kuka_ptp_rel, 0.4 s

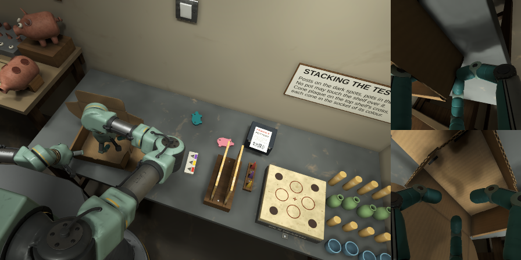R joints 64 17 -86 100 86 -102 -1, 480 -6 106, 20 8 -98, -43 90 -2, 45, tips 0 -31 133, 26 15 133, -26 16 133. L joints 32 35 -77 124 47 -118 113, 400 153 36, 51 10 -86, -86 10 -50, 7, tips 0 10 130, 14 -9 131, -9 -1 131. Torso joints 437. Base. Camera 34 -431 1034, 54 10 -84, 26 -96 6

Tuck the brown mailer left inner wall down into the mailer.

R: PTP_REL {A1 0.01, A2 -0.08, A3 -0.02, A4 -0.08, A5 0.01, A6 -0.02, A7 0.01}
R: GRIP(45.2)
L: PTP_REL {A1 -0.17, A2 0.16, A3 -0.05, A4 0.10, A5 -0.24, A6 0.17, A7 -0.03}
L: GRIP(0.0)
L: SET_middle({middle_x 1.1, middle_y 0.0, middle_z -0.1})
